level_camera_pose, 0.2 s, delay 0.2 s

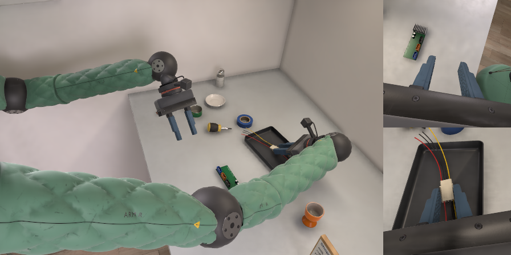R 316 784 742, -54 63 56, 72 0 70, 22. L -12 628 656, 34 73 -60, -88 1 -48, 40. Camera 804, 0 68 74, 100 -1 0
R579696436446563556572500570022 L497657414534573440412501452040

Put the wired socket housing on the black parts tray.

R579697435446563556572500570000
